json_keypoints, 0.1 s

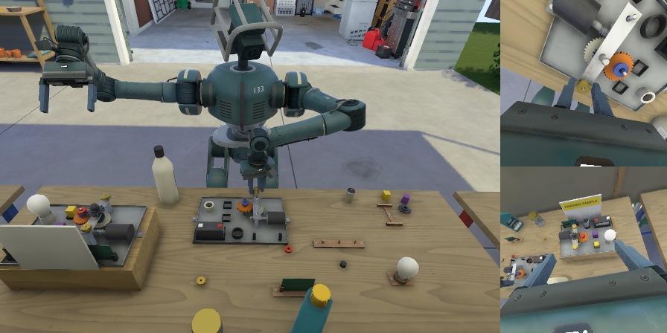R 426 -468 408, 72 7 -69, 10 -100 0, 110. L 383 57 79, 0 0 -100, 31 -95 0, 31. Base. Camera 1108 22 743, -79 1 -61, 0 100 2
{"right": {"points": [338.8, -476.1, 489.9, 419.6, -402.8, 407.9, 432.0, -532.2, 407.4]}, "left": {"points": [382.8, 57.6, 198.8, 390.7, 33.0, 78.8, 374.8, 81.9, 78.7]}, "base": [0.0, 0.0, 0.000]}

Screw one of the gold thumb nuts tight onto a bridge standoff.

{"right": {"points": [338.8, -476.0, 489.9, 419.6, -402.7, 407.8, 432.0, -532.1, 407.4]}, "left": {"points": [382.7, 57.6, 198.6, 401.1, 39.5, 78.7, 364.4, 75.5, 78.6]}, "base": [0.1, 0.1, 0.000]}
